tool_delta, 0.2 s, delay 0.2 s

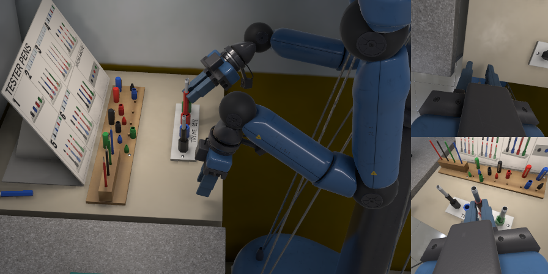R 8 983 1285, -74 53 -40, -48 0 88, 13. L 44 1016 1003, -26 97 1, 3 0 100, 30. Base. Camera 1943, 3 66 75, 100 -5 0

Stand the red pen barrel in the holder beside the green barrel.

R482500511500500500487 L500500500 B500500500
